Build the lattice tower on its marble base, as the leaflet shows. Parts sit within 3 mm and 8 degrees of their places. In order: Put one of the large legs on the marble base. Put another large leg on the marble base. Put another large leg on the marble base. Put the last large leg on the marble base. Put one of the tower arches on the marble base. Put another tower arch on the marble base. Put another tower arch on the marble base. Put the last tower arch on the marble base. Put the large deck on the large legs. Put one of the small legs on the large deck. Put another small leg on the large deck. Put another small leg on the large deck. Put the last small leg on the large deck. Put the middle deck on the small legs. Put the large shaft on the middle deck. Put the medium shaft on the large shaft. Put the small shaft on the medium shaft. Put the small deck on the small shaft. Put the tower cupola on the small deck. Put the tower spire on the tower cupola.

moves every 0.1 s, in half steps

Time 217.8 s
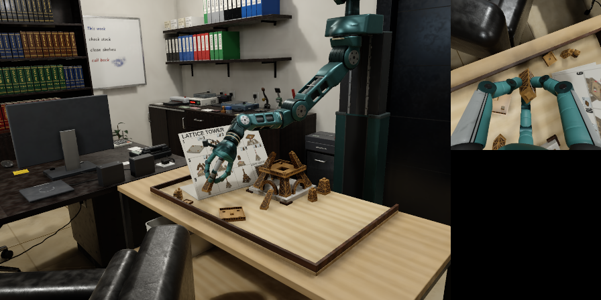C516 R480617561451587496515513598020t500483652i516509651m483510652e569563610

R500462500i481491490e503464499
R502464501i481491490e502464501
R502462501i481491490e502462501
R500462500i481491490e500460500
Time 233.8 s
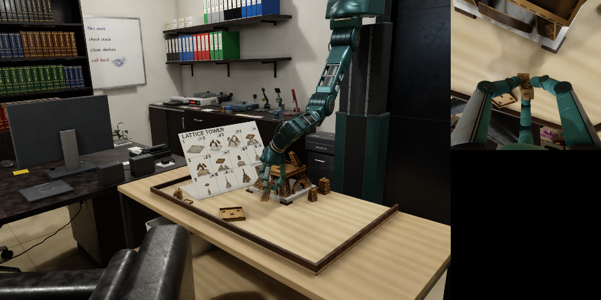C516 R535629561485599495553504415021t500481653i515509652m483510652e594558597

R501466506499494497500i484490491m517488490
R504460512499488494500i484490491m517488490
R507454519495480492500i484490491m517488490
R513452529494470491500i485490491m517488490
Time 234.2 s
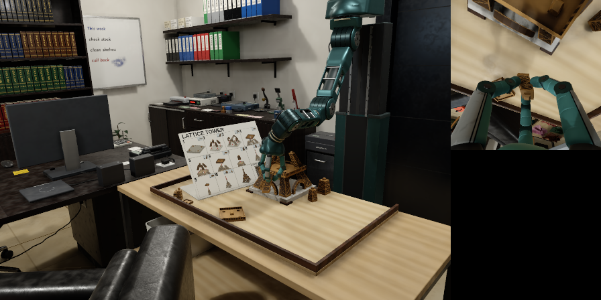C516 R536620563490599491563500422021t500481653i515509652m483510652e597562603

R517450534494462491500t500517492i483489490m519487489
R521448539494456494500t500518491i482488489m520486488
R523448542492450498500i482488489m519486488
R527450547491444504500i482488489m519486488
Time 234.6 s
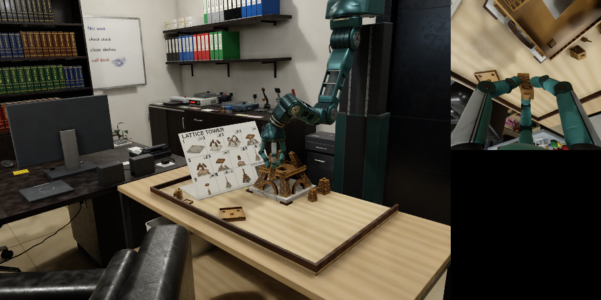C516 R541609572497599484585494448020t500481653i515509652m484509652e603570614

R531452549490438508500i482488489m519486488
R534458551493436512500i482488489m519486488
R535468550496438514500i482488489m519486488
R535486547501446514500i482488489m519486488
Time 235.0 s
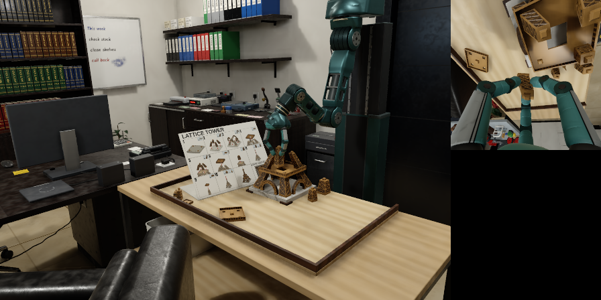C516 R549601583497598478600501492020t500481653i515509652m484509652e612576627

R532502543503456511500i482488489m519486488
R527518536503468507500i482488489m519486488
R519530526502480504500i482488489m519486488
R511530513501490503500i482488489m519486488
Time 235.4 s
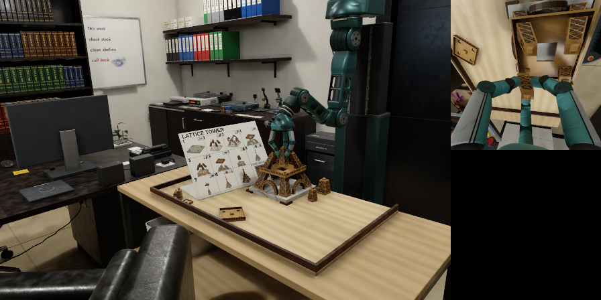C516 R554605590497598479599506513020t500481653i515509652m484509652e622579635

R506524506500496500500i482488489m519486488
R502512501i482488489m519486488
R500504500500500500500i482488489m519486488
Ri482488489m519486488
Ri483488490m519485488
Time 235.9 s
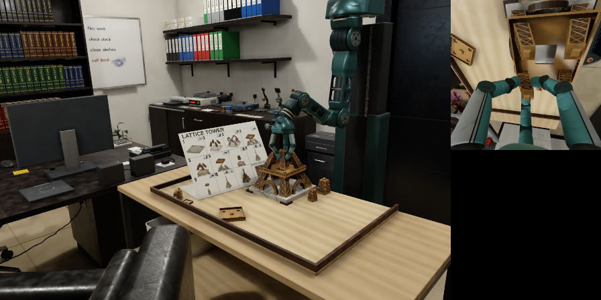C516 R554607590497598479599506515020t500481653i515509652m484509652e624579637

Ri483487490m519485488
Ri483487490m519485488
Ri483487490m518485488
Ri483487490m518485488
Ri483487490m518485488
R499504502499498502500i483487490m518485488
R499508502i483487490m518485488
R499510502i483487490m518485488
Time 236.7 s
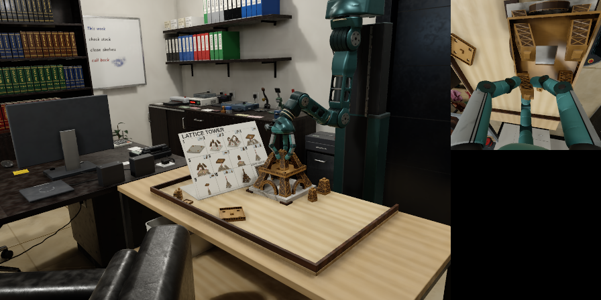C516 R554608590496598479599507515020t500481653i515509652m484509652e625579637

R499512502498498499500i483487490m518485488
R499512502i483487490m518485488
R500510500i483487490m518485488
R500508500i483487490m518485488
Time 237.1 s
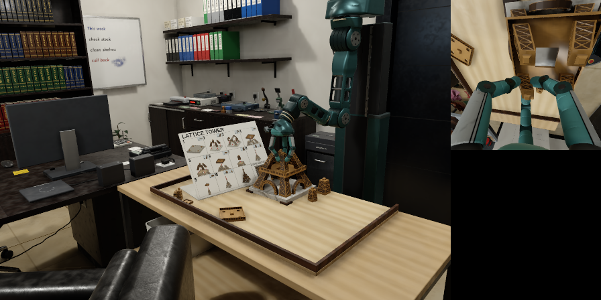C516 R554611590497598478598507516020t500481653i515509652m484509652e625579638

R500508500i483487490m518485488
R502510501i483487490m518484488
R502510501i483487490m518484488
Ri483487489m518484488
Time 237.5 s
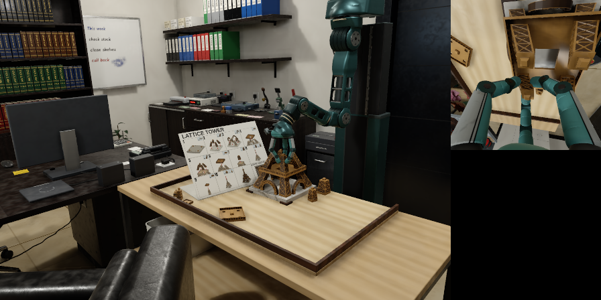C516 R554613590497598478598507516020t500481653i515509652m484509652e626579638

Ri483487489m518484488
Ri483487490m518484488
Ri483487490m518484488
Ri483487490m518484488
Ri484487490m518484488
Ri484487490m518484488
Ri484487490m518484488
Rt500514494i487490493m514488492
Rt500505498i496496498m505496498
Rt500499500i501500500m499500500
Rt500499500
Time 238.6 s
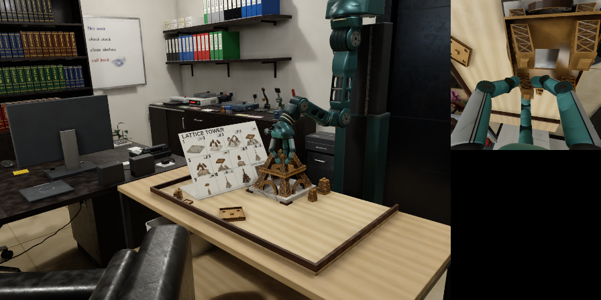C516 R554613590497598478598507516024t500479653i517510653m482510653e626579638

Rt500498500i501501500m499501500
Rt500498499i502501499m498501499
Rt500495499i505503499m495503499
Ri506503500
hold
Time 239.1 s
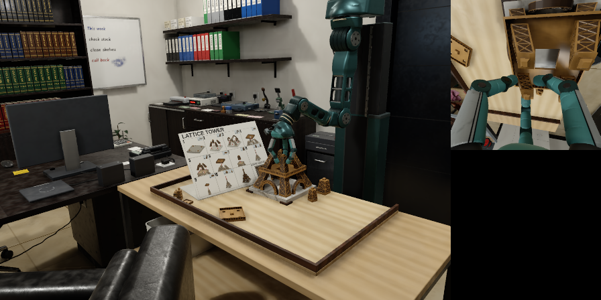C516 R554613590497598478598507516034t500474652i522512652m478513652e626579638

hold
hold
R501494503
R500484507
R501472514
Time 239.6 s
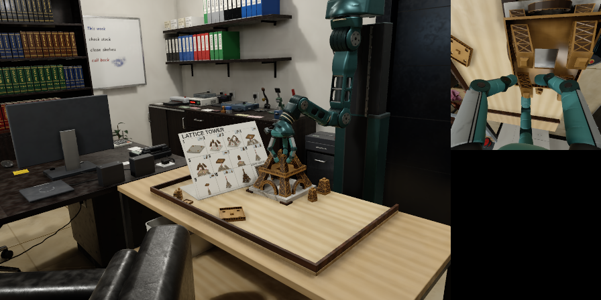C516 R554611591497598478598507516037t500473652i523513652m477513652e626579638

R502460520
R501454522
R501456522
R501468517
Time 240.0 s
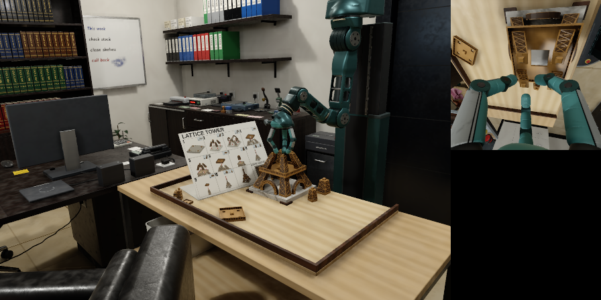C516 R554602595497597478598507516037t500473652i523513652m477513652e625579638

R501480510
R501490503
hold
R500500500
